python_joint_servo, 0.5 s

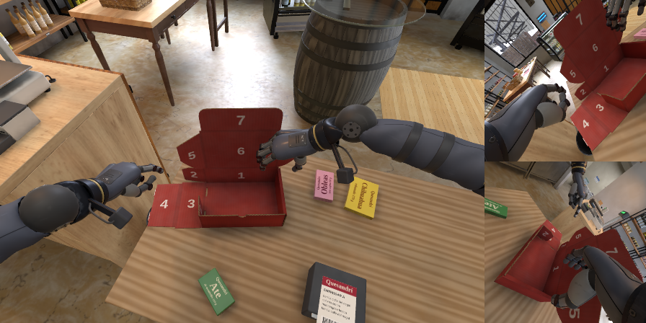R joints 63 50 -76 108 -92 47 139, 497 -97 980, 21 8 -97, 5 99 10, 70, tips 15 4 124, 21 89 126, 4 89 125, -13 90 122, -27 91 108. L joints 1 69 -24 137 27 -52 46, 426 241 973, 19 -7 -98, -94 29 -20, 0, tips 33 -79 95, 29 -110 121, 6 -40 64, -9 -38 59, -22 -37 54. Torso joints 775. Base. Head 0 52. Camera 125 0 1479, 61 0 -79, 0 -100 0
right.servo_j([1.108, 0.871, -1.333, 1.883, -1.609, 0.819, 2.431])
right.gripper.move(0.070)
right.move_thumb(0.015, 0.004, 0.124)
right.move_index(0.021, 0.089, 0.126)
right.move_middle(0.004, 0.089, 0.125)
right.move_ring(-0.013, 0.090, 0.122)
right.move_little(-0.027, 0.091, 0.108)
left.servo_j([0.013, 1.212, -0.424, 2.394, 0.469, -0.902, 0.808])
left.gripper.move(0.000)
left.move_thumb(0.033, -0.079, 0.095)
left.move_index(0.029, -0.110, 0.121)
left.move_middle(0.006, -0.040, 0.064)
left.move_ring(-0.009, -0.038, 0.059)
left.move_little(-0.022, -0.037, 0.054)
torso.move(0.775)
base.move(0.000, 0.000, 0.000)
head.move(-0.001, 0.909)

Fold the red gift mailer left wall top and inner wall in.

right.servo_j([1.109, 0.871, -1.333, 1.883, -1.609, 0.819, 2.432])
right.move_middle(0.004, 0.089, 0.126)
right.move_ring(-0.013, 0.089, 0.121)
right.move_little(-0.027, 0.092, 0.109)
left.servo_j([-0.010, 1.023, -0.340, 2.384, 0.492, -0.967, 0.599])
left.move_thumb(0.033, -0.078, 0.095)
left.move_index(0.029, -0.111, 0.121)
left.move_middle(0.006, -0.039, 0.065)
left.move_ring(-0.010, -0.038, 0.059)
left.move_little(-0.022, -0.038, 0.054)
head.move(0.002, 0.908)
